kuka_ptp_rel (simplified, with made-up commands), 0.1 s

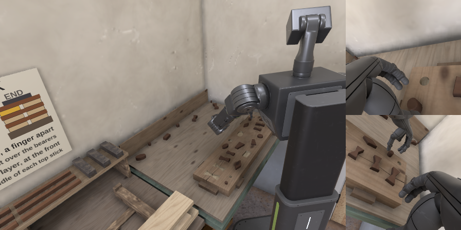R joints -11 54 -8 140 42 -65 15, 371 -212 154, 4 2 -100, 86 50 5, 50, tips 13 8 104, 20 70 105, 5 71 106, -9 34 56, -18 33 50. L joints 37 15 -58 94 13 -70 59, 534 -27 95, 2 -19 -98, -100 9 -4, 42, tips 12 -11 104, 20 -66 105, 5 -66 105, -8 -34 50, -18 -34 46. Torso joints 800. Base. Camera -684 523 837, 88 -2 -47, -8 -99 -11

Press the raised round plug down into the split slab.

L: PTP_REL {A1 1.35, A2 -1.29, A3 -0.94, A4 -2.34, A5 -1.20, A6 -0.88, A7 -0.80}
L: GRIP(50.2)
